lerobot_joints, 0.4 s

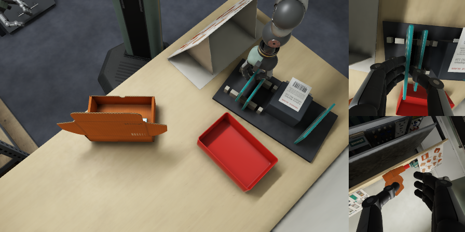R joints 8 90 -81 98 12 64 -35, 240 -337 910, 17 95 -25, -87 26 42, 31, tips 0 -25 145, 23 23 147, 0 24 147, -23 24 146. L joints 79 101 -96 105 -73 -3 -19, 304 589 944, 0 0 -100, 39 92 0, 4, tips 0 11 145, 23 -11 147, 0 -11 147, -23 -11 146. Torso joints 821. Base. Camera 848 434 1838, -34 -9 -94, -23 97 -1
{"right_j1.pos": 8.0, "right_j2.pos": 89.7, "right_j3.pos": -81.2, "right_j4.pos": 98.4, "right_j5.pos": 12.1, "right_j6.pos": 64.2, "right_j7.pos": -34.9, "right_grip.pos": 25, "right_thumb_x.pos": 0.0, "right_thumb_y.pos": -25.3, "right_thumb_z.pos": 144.7, "right_index_x.pos": 23.0, "right_index_y.pos": 23.4, "right_index_z.pos": 146.5, "right_middle_x.pos": 0.0, "right_middle_y.pos": 23.7, "right_middle_z.pos": 146.6, "right_ring_x.pos": -23.0, "right_ring_y.pos": 23.6, "right_ring_z.pos": 146.4, "left_j1.pos": 79.0, "left_j2.pos": 101.1, "left_j3.pos": -96.3, "left_j4.pos": 105.5, "left_j5.pos": -73.0, "left_j6.pos": -2.5, "left_j7.pos": -19.2, "left_grip.pos": 3, "left_thumb_x.pos": 0.0, "left_thumb_y.pos": 11.2, "left_thumb_z.pos": 144.8, "left_index_x.pos": 23.0, "left_index_y.pos": -10.7, "left_index_z.pos": 146.9, "left_middle_x.pos": 0.0, "left_middle_y.pos": -10.9, "left_middle_z.pos": 146.7, "left_ring_x.pos": -23.0, "left_ring_y.pos": -11.0, "left_ring_z.pos": 146.1, "t1.pos": 821.1, "forward.pos": 0.0, "left.pos": 0.0, "turn_left.pos": 0.0}

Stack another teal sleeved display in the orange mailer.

{"right_j1.pos": 6.3, "right_j2.pos": 89.6, "right_j3.pos": -79.4, "right_j4.pos": 98.2, "right_j5.pos": 11.9, "right_j6.pos": 64.2, "right_j7.pos": -34.9, "right_grip.pos": 25, "right_thumb_x.pos": 0.0, "right_thumb_y.pos": -25.1, "right_thumb_z.pos": 144.5, "right_index_x.pos": 23.0, "right_index_y.pos": 23.8, "right_index_z.pos": 146.6, "right_middle_x.pos": 0.0, "right_middle_y.pos": 23.9, "right_middle_z.pos": 146.1, "right_ring_x.pos": -23.0, "right_ring_y.pos": 24.0, "right_ring_z.pos": 146.5, "left_j1.pos": 71.6, "left_j2.pos": 103.5, "left_j3.pos": -77.3, "left_j4.pos": 108.6, "left_j5.pos": -83.8, "left_j6.pos": 2.3, "left_j7.pos": -17.6, "left_grip.pos": 0, "left_thumb_x.pos": 0.0, "left_thumb_y.pos": 2.6, "left_thumb_z.pos": 141.4, "left_index_x.pos": 23.0, "left_index_y.pos": -5.0, "left_index_z.pos": 145.1, "left_middle_x.pos": 0.0, "left_middle_y.pos": -6.7, "left_middle_z.pos": 145.2, "left_ring_x.pos": -23.0, "left_ring_y.pos": -7.3, "left_ring_z.pos": 145.1, "t1.pos": 821.9, "forward.pos": 0.0, "left.pos": 0.0, "turn_left.pos": 0.0}
